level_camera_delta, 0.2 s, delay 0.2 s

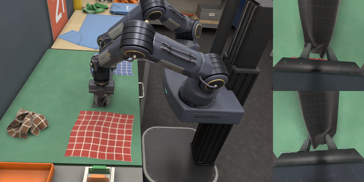R -116 689 991, 0 100 0, -100 0 -2, 45. L -114 690 782, 0 100 1, 100 0 1, 45. Base. Camera 1443, 5 61 79, 100 -7 0

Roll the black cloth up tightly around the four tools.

R500501500500500500492 L500502500500500499492 B500500500
